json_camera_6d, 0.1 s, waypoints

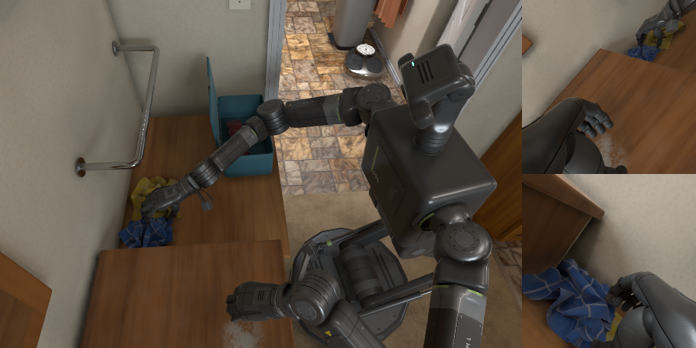R -324 142 1097, -38 66 64, -84 4 -54, 55, tips 15 12 124, 21 82 125, 4 82 125, -13 82 121, -27 84 109. L -12 297 775, -4 60 80, 97 20 -11, 55, tips 15 -12 124, 21 -82 125, 4 -82 125, -12 -82 121, -27 -84 109. Base. Camera 1021, 3 -60 -80
{"right": {"position": [-0.324, 0.142, 1.097], "rotation": [0.379, 0.749, -0.544, -0.842, 0.035, -0.538], "gripper": 0.055, "thumb": [0.015, 0.012, 0.124], "index": [0.021, 0.082, 0.125], "middle": [0.004, 0.082, 0.125], "ring": [-0.013, 0.082, 0.121], "little": [-0.027, 0.084, 0.109]}, "left": {"position": [-0.012, 0.297, 0.775], "rotation": [0.226, -0.774, 0.592, 0.973, 0.203, -0.106], "gripper": 0.055, "thumb": [0.015, -0.012, 0.124], "index": [0.021, -0.082, 0.125], "middle": [0.004, -0.082, 0.125], "ring": [-0.012, -0.082, 0.121], "little": [-0.027, -0.084, 0.109]}, "base": [0.000, 0.000, 0.000]}

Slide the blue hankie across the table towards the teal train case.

{"right": {"position": [-0.327, 0.147, 1.104], "rotation": [0.378, 0.748, -0.546, -0.833, 0.018, -0.553], "gripper": 0.055, "thumb": [0.015, 0.012, 0.124], "index": [0.021, 0.082, 0.125], "middle": [0.004, 0.082, 0.125], "ring": [-0.013, 0.082, 0.121], "little": [-0.027, 0.084, 0.109]}, "left": {"position": [-0.012, 0.297, 0.774], "rotation": [0.226, -0.777, 0.588, 0.973, 0.203, -0.106], "gripper": 0.055, "thumb": [0.015, -0.012, 0.124], "index": [0.021, -0.082, 0.125], "middle": [0.004, -0.082, 0.125], "ring": [-0.012, -0.082, 0.121], "little": [-0.027, -0.084, 0.109]}, "base": [0.000, 0.000, 0.000]}
